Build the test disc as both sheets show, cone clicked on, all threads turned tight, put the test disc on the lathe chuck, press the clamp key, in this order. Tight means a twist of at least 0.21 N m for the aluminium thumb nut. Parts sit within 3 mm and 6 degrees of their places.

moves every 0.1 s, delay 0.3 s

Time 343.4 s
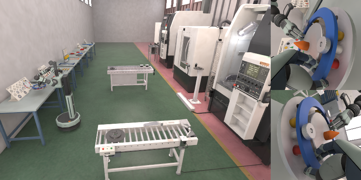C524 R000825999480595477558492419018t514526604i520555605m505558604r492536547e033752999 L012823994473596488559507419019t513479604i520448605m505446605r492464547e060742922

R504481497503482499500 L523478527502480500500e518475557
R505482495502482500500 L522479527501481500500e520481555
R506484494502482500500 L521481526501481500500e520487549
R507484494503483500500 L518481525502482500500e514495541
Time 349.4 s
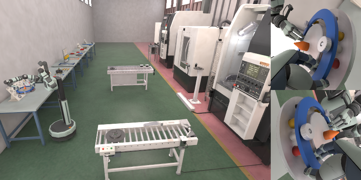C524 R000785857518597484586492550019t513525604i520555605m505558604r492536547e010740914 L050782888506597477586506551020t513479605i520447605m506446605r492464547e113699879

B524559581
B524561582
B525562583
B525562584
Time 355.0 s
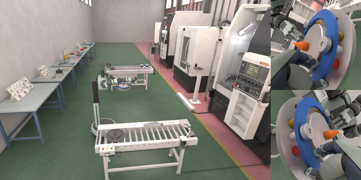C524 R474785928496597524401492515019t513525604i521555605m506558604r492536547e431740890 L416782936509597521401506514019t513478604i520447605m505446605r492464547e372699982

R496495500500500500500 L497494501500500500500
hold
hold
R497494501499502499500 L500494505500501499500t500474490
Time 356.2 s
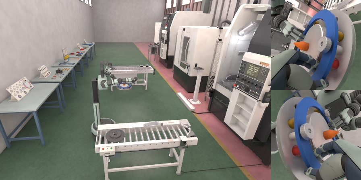C524 R478785930499597524404492527018t513526604i521555605m506558604r492536547e432743892 L422783944511597520404506526020t513478604i520447605m505445606r492464547e376699994

R509495509499517500500 L529497540499517500500
R507496509498517500500 L530496538499517500500
R506495510499517499500t503532484 L530496536499517500500
R504495509499517499500 L530496535499517500500
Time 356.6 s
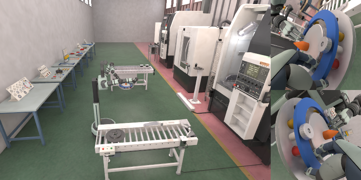C524 R485785933503597523413492548018t513526604i521555605m506558604r492536547e433747895 L433783959515598516412506548020t513478604i520447605m505445606r492464547e381705999

R503495509499517500500 L531495534499517500500
R503495510499517500500 L532495533499517500500e507527520
R503495512499517500500 L533495532499517500500e511523511
R502495513499517500500 L534496531499517500500e515515500
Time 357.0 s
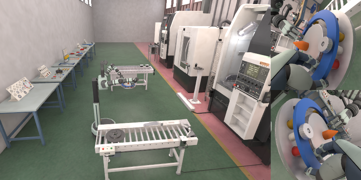C524 R491786938508598520428492569018t513526604i521555605m506558604r492536547e433747896 L448784976518598510427506568020t513478604i520447605m505445606r492464547e381717999

R502495513499517500500 L534495530499517500500e519511491
R500494513499515500500 L531494525500516500500e523509485
R499493512500513500500 L526494521500514499500e525508481
R498493510500511500500 L521493516500511499500e524507479
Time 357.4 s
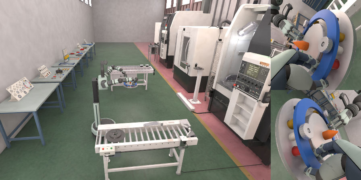C524 R496787943512598516448492585018t513526604i521555605m506558604r492536547e432743895 L464785991518598504447507584020t512478604i520447605m505445606r492464547e384727999

R497494508500510500500 L517494512500509500500e524507477
R497493506500507500500 L512493508500507500500e521507479
R496493504500505500500 L508493505501505500500e517506482
R495493502 L502493501501503500500e512504486
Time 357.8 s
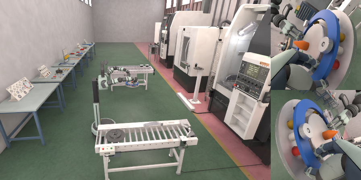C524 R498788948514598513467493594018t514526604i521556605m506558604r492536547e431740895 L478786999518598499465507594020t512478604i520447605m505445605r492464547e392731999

Le507503491
hold
hold
hold
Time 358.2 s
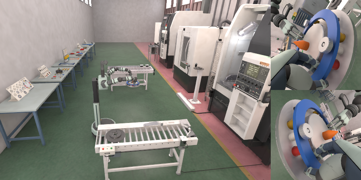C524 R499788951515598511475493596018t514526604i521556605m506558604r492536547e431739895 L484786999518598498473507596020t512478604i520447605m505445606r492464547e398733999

hold
hold
hold
B503500500
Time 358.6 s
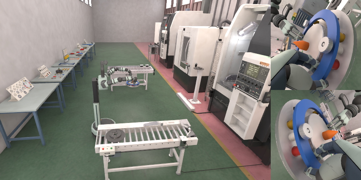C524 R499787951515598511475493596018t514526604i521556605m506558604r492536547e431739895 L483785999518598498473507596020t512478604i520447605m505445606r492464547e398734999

B509500500
B515501500
L499495497 B521501499
B526501499
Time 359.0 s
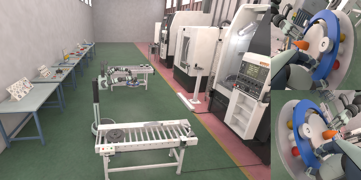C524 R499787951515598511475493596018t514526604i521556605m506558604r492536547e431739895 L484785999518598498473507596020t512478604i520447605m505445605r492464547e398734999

R497495500500500500500 B532501499
R495494499 B536502499
B540502498
B542502498
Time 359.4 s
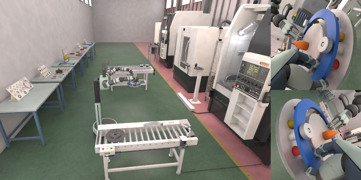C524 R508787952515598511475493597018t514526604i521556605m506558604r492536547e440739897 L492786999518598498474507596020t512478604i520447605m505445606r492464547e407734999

B545502499
B547502499
B547502498
B547502498
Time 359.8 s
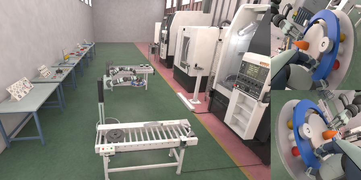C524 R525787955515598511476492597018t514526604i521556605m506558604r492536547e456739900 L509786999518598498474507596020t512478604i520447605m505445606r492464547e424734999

B546502498
B545502499
B542502499
B539502499
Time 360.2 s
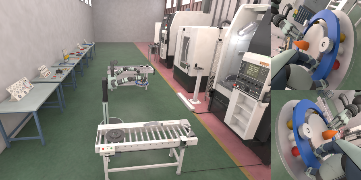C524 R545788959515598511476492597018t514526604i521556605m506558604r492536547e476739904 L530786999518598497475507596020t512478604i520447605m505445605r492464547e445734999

B535501499
B530501499
B525501499
B519501499
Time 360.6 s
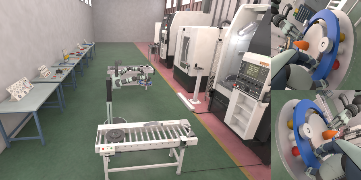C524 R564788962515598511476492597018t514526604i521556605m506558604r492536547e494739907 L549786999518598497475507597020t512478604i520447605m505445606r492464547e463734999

B513501499
R491493498 B507500500
B504500500
B505500500
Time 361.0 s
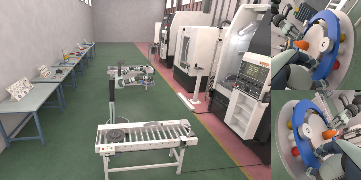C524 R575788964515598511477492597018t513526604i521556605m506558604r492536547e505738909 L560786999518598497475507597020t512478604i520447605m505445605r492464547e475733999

B510501500
B517501500
B523501499
R500497501 B528501499
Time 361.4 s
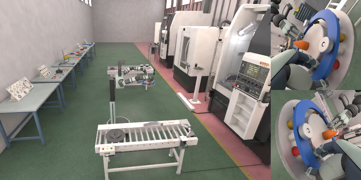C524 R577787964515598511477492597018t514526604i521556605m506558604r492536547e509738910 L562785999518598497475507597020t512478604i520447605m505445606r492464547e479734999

R498495500 B532502500
B536502500
Rt503531484i497487496m499487495 B540502499
R493492499 B543502499
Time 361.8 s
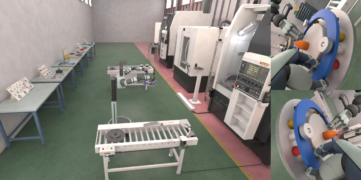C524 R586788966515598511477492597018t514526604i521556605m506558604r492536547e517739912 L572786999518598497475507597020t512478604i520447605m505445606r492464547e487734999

B545503499
B547503499
B547502499
B547502500
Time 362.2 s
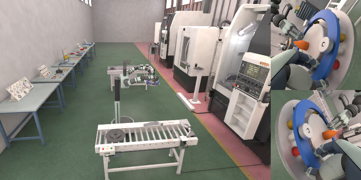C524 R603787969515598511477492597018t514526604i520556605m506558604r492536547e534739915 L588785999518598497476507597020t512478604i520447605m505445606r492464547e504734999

B546503500
B544503499
B541502499
B539502499
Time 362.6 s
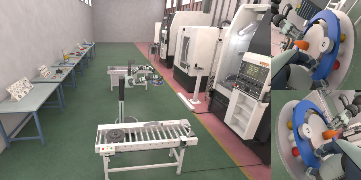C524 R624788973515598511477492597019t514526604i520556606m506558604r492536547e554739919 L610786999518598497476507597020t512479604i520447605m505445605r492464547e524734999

B535502500
B530501500
B525501500
B520501499
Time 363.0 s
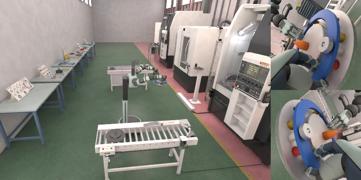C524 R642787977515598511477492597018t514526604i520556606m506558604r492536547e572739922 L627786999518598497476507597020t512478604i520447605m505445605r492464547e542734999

R491492498 B515501499
B509500500
hold
B504500500
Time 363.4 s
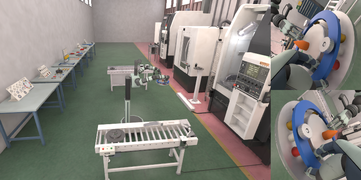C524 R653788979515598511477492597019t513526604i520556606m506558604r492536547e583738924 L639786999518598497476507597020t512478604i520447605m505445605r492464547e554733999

B509501500
B516501500
B521502500
B527502499
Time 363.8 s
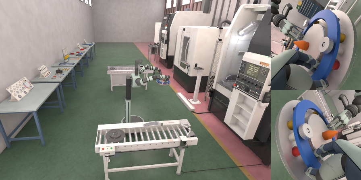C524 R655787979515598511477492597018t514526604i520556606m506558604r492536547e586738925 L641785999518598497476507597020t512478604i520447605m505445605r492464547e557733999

B532502499
B537502500
B540503500
R494492499 B542503499
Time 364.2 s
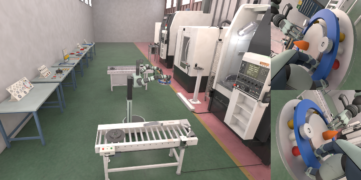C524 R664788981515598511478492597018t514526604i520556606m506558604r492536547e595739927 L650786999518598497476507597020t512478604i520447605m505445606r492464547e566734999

B544503499
B546503500
B547503500
B547503499
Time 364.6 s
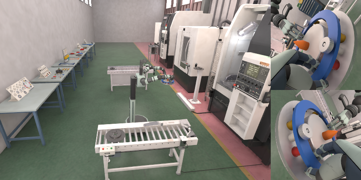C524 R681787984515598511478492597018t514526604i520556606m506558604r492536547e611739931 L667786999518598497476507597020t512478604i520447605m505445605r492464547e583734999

B546503499
B544503500
B542502500
B538502499
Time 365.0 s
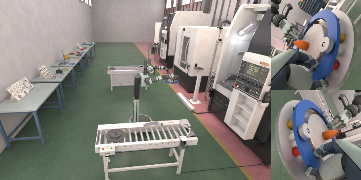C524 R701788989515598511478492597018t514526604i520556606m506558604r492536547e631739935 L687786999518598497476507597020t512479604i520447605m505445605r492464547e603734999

B534502499
B530502500
B525502500
R492493499 B519501500
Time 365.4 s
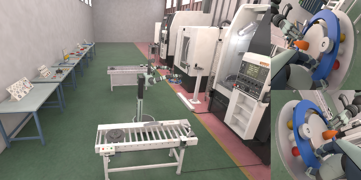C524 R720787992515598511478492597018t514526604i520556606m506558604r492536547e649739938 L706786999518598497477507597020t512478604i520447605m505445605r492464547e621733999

B513501500
B507501500
hold
hold
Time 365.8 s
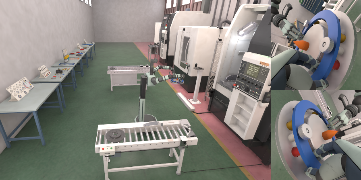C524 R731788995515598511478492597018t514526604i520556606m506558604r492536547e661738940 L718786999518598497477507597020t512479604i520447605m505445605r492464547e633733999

hold
hold
R496496499
hold
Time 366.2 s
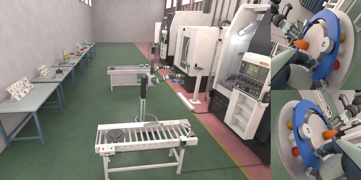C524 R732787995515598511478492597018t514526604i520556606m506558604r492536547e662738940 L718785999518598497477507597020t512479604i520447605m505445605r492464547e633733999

R495494499
R494493499
hold
hold
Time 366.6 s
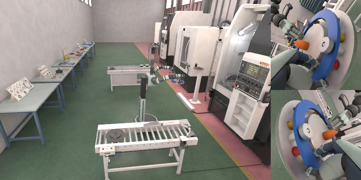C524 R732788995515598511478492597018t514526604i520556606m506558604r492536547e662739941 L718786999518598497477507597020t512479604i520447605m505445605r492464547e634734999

R494495498 L495494499
L496494499
hold
R495493498
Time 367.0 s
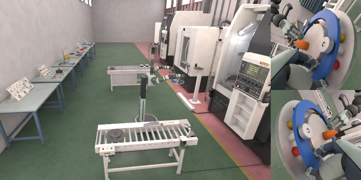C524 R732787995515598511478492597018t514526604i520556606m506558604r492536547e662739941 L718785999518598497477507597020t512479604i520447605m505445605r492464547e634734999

hold
hold
hold
hold
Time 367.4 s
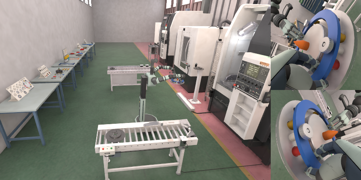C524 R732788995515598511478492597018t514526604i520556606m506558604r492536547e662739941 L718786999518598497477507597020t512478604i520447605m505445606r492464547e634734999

hold
hold
hold
B504500500
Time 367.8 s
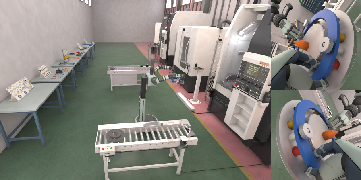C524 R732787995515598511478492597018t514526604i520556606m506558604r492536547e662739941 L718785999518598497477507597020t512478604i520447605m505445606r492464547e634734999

Rt502530485 Lt502474490m501512495 B509501500
B515502500
L499496499500500500500 B521502500
R498496500 Lm499511496 B527502499
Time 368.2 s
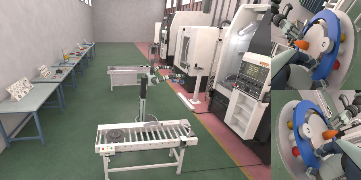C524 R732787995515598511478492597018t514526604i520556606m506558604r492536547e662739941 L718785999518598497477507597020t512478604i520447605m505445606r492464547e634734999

Li498510497m498510496 B532502499
B537503500
B540504500
Li498509496 B543504499
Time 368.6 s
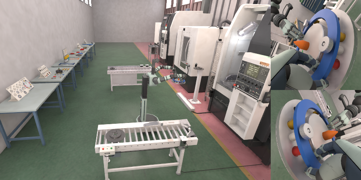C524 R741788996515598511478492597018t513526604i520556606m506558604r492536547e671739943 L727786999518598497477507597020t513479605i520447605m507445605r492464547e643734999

B545504499
Lt501475491 B547504499
Lt502474490i499509497m500511495 B547504499
Lt502472489i499511497m500513495 B547504500
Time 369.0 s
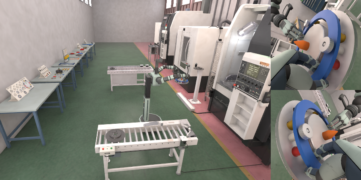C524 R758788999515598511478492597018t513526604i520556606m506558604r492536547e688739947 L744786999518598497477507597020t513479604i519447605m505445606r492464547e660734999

Lt502471488 B546504500
L494493499i499511496 B545504499
Lm498512495 B542503499
Lt502473489i499510496m498511495 B539503500
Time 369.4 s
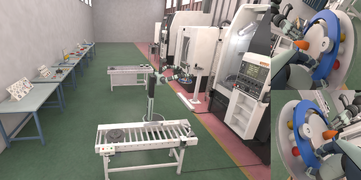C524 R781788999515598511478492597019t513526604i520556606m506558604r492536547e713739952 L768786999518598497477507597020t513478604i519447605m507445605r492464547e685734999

Lt502474490 B535503500
Li498509497 B531503499
B526502499
Lm499512495 B520502500
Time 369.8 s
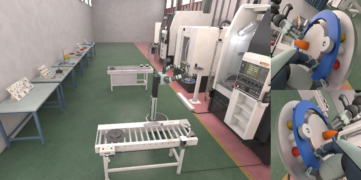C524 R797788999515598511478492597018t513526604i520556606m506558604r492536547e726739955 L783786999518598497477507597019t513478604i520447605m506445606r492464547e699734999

Lt502473489i499510496 B514501500
B508501500
R491493498
Lt502472488i499511496m500513494 B501500500
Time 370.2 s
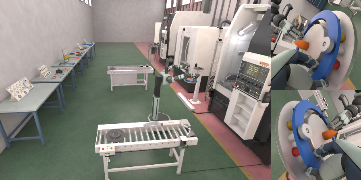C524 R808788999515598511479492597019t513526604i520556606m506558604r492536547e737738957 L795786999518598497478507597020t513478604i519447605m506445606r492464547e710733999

Lt502471488 B502500500
B503500500
Lm498513495 B505500500
B507501500
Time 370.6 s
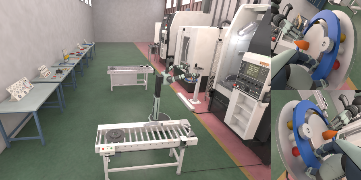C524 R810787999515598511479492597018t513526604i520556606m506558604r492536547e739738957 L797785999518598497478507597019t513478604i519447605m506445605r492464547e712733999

R497494499 B508501500
B508501500
Lt502472489 B509501500
B509501500
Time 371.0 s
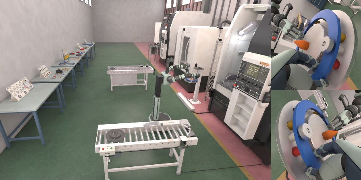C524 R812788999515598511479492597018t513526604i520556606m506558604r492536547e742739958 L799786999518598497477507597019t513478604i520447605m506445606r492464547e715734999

B510501500
B510501500
B510501499
B510501499
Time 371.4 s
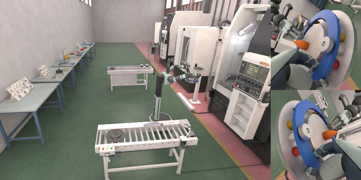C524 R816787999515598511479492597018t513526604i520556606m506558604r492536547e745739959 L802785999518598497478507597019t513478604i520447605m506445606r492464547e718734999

Lt502473490i498510497 B510501500
B509501500
B509501500
B508501500
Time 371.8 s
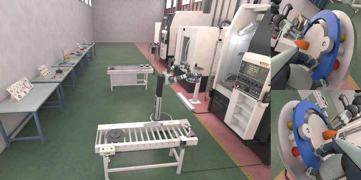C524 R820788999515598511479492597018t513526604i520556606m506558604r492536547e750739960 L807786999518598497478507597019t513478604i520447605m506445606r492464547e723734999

B507500500
Lt502474490i499509497m499512495 B505500500
Lt502475490m499511495 B504500500
B503500500
